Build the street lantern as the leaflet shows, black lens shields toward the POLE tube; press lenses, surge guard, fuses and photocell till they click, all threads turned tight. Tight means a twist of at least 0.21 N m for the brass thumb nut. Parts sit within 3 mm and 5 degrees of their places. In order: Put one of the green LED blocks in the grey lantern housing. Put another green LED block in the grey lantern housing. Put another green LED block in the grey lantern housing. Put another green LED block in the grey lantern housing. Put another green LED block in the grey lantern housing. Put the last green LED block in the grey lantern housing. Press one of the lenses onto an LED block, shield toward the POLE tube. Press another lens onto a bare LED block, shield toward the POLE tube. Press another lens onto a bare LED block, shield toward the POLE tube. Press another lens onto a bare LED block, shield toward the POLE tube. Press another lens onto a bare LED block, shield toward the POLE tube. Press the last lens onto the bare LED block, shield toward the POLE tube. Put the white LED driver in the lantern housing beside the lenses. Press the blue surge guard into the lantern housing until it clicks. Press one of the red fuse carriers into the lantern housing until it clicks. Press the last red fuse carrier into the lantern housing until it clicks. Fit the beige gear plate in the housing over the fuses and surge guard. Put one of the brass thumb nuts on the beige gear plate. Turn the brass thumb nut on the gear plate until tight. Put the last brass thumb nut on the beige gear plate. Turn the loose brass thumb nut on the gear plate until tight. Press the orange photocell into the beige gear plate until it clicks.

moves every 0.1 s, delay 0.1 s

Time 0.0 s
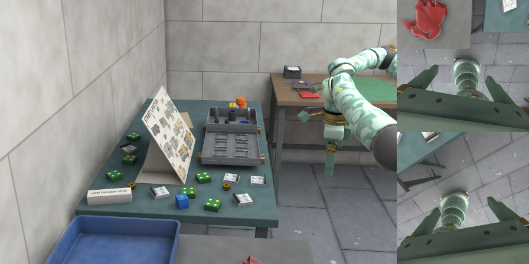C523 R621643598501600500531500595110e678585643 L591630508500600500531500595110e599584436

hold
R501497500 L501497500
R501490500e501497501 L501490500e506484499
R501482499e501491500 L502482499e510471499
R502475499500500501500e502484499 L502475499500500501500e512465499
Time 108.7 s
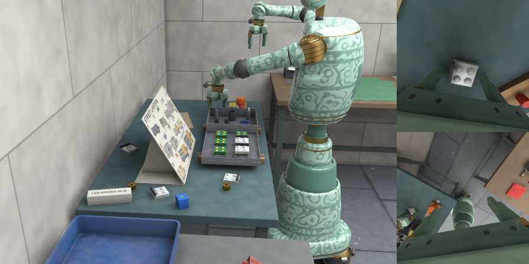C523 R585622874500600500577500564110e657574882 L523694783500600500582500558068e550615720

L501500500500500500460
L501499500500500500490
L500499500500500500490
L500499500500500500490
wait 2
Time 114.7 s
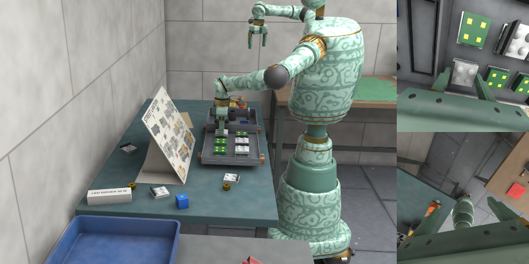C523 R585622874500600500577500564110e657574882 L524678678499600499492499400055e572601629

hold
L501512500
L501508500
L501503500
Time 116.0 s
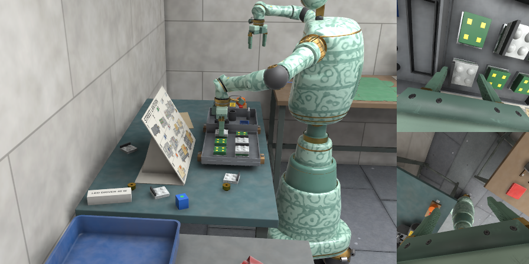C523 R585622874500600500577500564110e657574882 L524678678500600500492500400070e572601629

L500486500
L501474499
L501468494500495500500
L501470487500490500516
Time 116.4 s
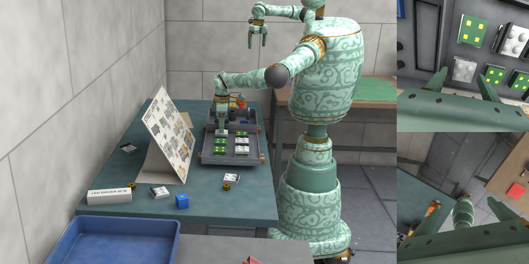C523 R585622874500600500577500564110e657574882 L524671678500600500493500400070e574598627

L501479477500485500500
L503490469500482500500
L503498464500480500500
L503502461499480500500
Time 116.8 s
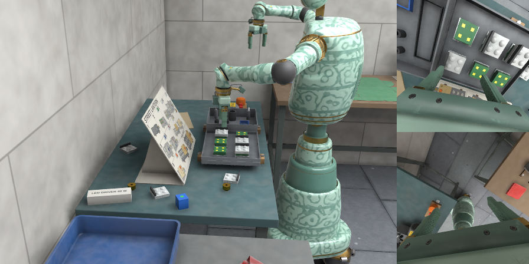C523 R585622874500600500577500564110e657574882 L525664668500600500515500401086e581593622

L503504460499480500500
L503505460500480500500
L503506459500480500500
L504507458500481500500
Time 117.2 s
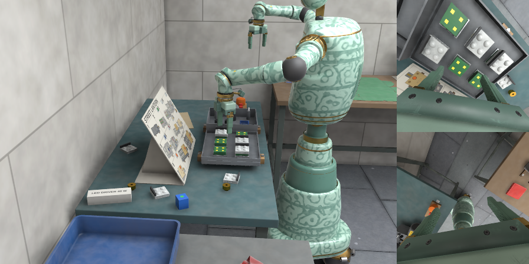C523 R585622874500600500577500564110e657574882 L526665651500600500543500410086e589589619

L504508459500481500500
L503509459500480500500
L503511459500480500500e508499496
L503511459500481500500e506500498
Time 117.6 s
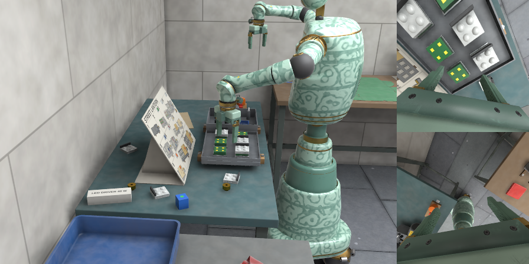C523 R585622874500600500577500564110e657574882 L528669634500600500567500426086e593587617

L503512460500481500500e505501498
L504513460499480500500
L503513462499480500500
L503515462499481500500
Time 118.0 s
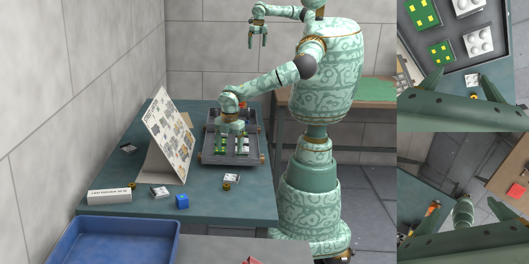C523 R585622874500600500577500564110e657575882 L529674618500600500585500447086e594587617

L502517465500481500500
L502517470500482501500
L502515479499486501500
L502512488499491500500
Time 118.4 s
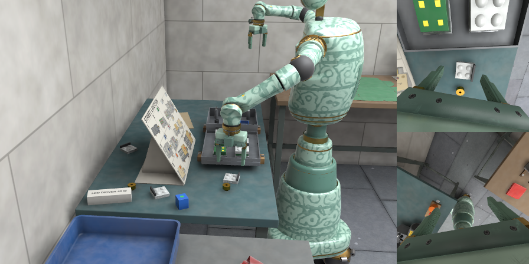C523 R585622873500600500577500564110e657575882 L530681604500600500596500471086e591590618

L501507494
L500502498500498500500
hold
hold
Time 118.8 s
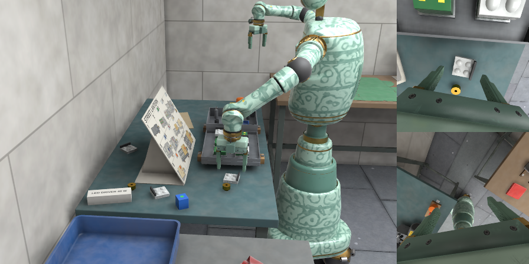C523 R585622874500600500577500564110e657575882 L531684602500600500597500477086e590591618

hold
L501509500
L501517499
L501520499
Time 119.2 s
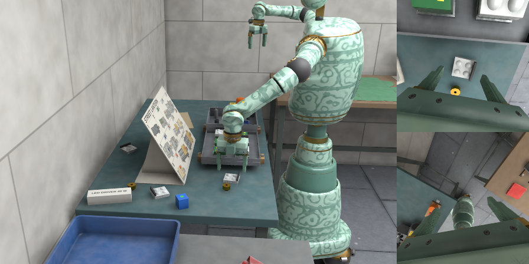C523 R585622874500600500577500564110e657575882 L531687602500600500597500477086e589592619

L501518499
L501514500
L501510500
L500505500
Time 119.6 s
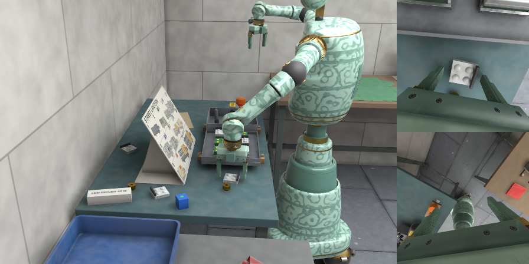C523 R585622874500600500577500564110e657575882 L531694602500600500597500477086e586595620

hold
L500500500
L501500500500500500460
L501500500500500500460
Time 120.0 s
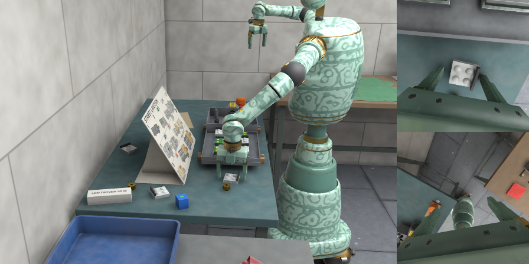C523 R585622874500600500577500564110e657574882 L531694602500600500597500477084e586595620

L500499500500500500460
L500499500500500500460
L500499500500500500490
L500500500500500500490
L500500500500500500490
hold
hold
L501499500
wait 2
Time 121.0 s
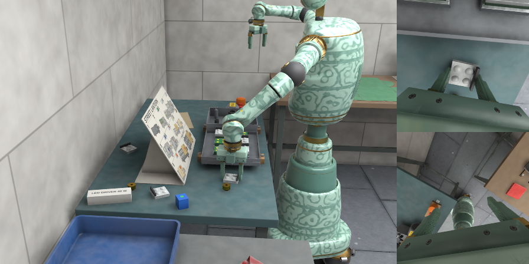C523 R585622874500600500577500564110e657574882 L531694602500600500597500477055e586595620

hold
L500486500
L500472500500499500500
L500466502500494500500
L499468506500488500500
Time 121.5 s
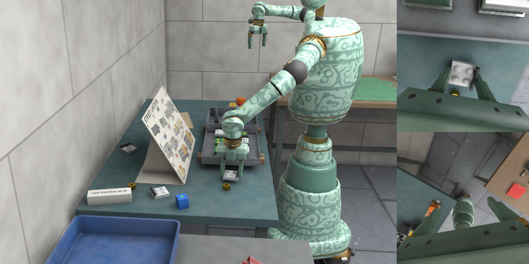C523 R585622873500600500577500564110e657574882 L531687602500600500598500479055e590591618

L497475509500484500500
L496482511500481500500
L496487514500480500500
L496488514500480500500
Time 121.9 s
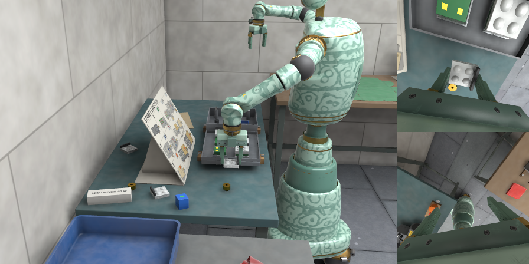C523 R585622874500600500577500564110e657574882 L530677606500600500600500503055e593588617

L496490515500480500500
L496491515501480500500
L496492515500480500500
L496492515500480500500
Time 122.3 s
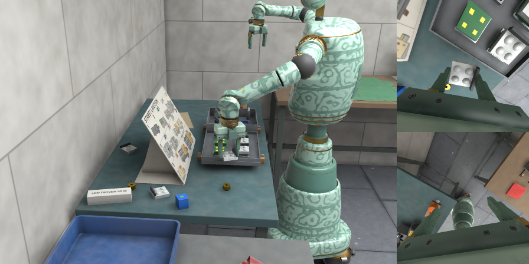C523 R585622874500600500577500564110e657574882 L528673612500600500595500531055e593587617

L496493516500480500500
L496494516500480500500
L496495516500480500500
L495495516501480500500
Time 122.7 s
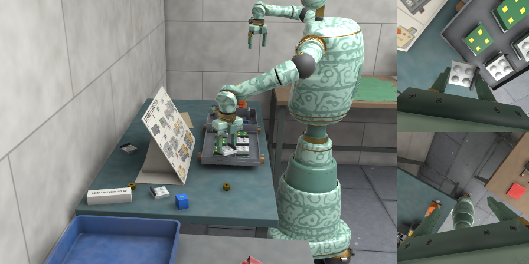C523 R585622874500600500577500564110e657574882 L526671618500600499582501557055e592587617

L495495515501481500500
L496496515500480500500
L496497515500480500500
L496498516500480500500
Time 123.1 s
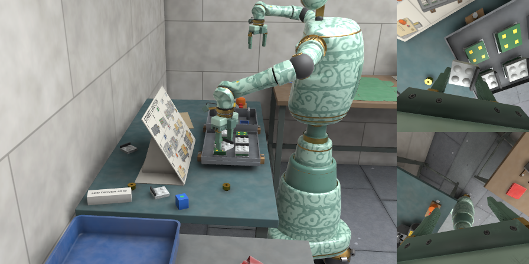C523 R585622874500600500577500564110e657574882 L524669625500600500562500578055e591587618

L496499515500481500500
L496500515500480500500
L496501514500480500500
L497503514500480500500
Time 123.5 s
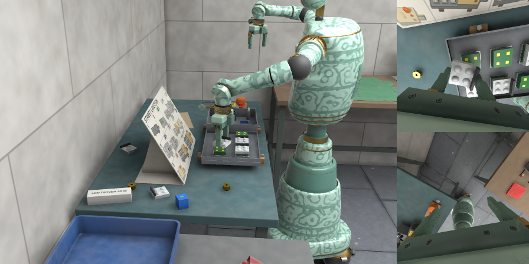C523 R585622874500600500577500564110e657574882 L522669631500600500538500592055e589589619

L497506513500481500500
L497509510500483500500
L498512506500487500500
L500513503500492500500
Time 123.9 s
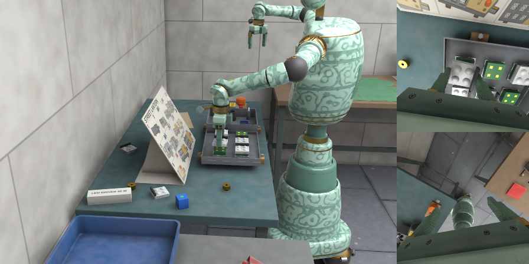C523 R585622874500600500577500564110e657575882 L521672636500600500513500599055e586591620

L500509501
hold
hold
L501499500
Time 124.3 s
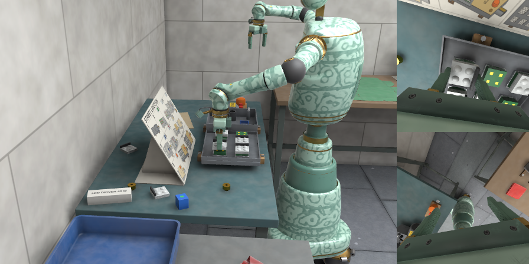C523 R585622874500600500577500564110e657574882 L521675636500600500508500600055e585592620

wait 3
L501502499
L502504499500499501500
L502506499
L501506499
